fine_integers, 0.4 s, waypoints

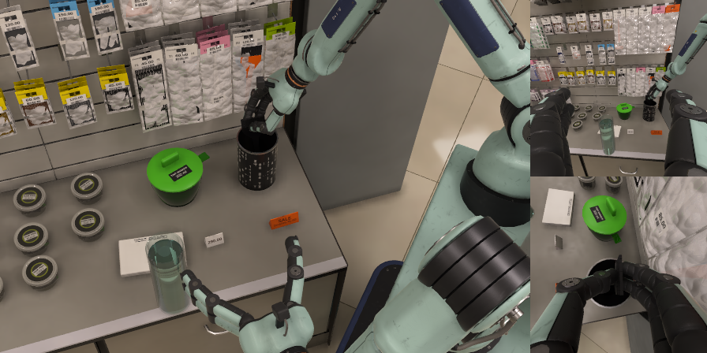R 654 -173 206, 47 20 -86, 56 -82 12, 0, tips 0 -11 176, 15 11 177, -15 11 177. L 410 349 488, 77 -64 -7, -64 -77 2, 152, tips 0 92 177, 15 -91 178, -15 -91 178. Camera 139 850 1462, 26 -55 -79, -89 -45 2
65368,-17257,20628,-28350,-9289,-8244,0,0,-1118,17566,1517,1136,17715,-1517,1125,17705,40968,34880,48759,18924,-6613,17523,15230,0,9206,17655,1517,-9064,17799,-1517,-9064,17799

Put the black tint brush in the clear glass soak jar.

62904,-13997,35323,-27771,-9208,-9255,58,0,1042,16382,1517,-520,16939,-1517,-455,17025,40940,34890,48776,18925,-6613,17526,15230,0,9206,17655,1517,-9066,17798,-1517,-9066,17798
